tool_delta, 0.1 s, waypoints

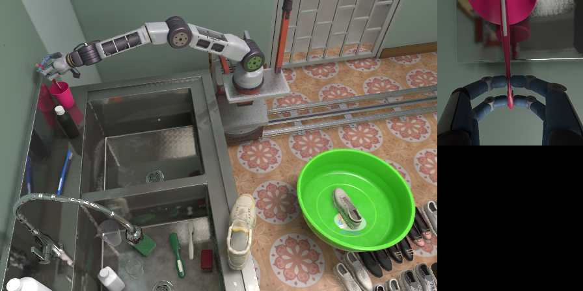R -792 1025 1182, -95 32 1, 0 2 -100, 2, tips 19 -10 130, 18 8 130, -18 12 130, -18 -11 130. Base. Camera 2147, -2 80 59, 100 2 0

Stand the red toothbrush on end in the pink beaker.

R537501507499496502498t500504497i500491495m500491495r500510495 B500499500
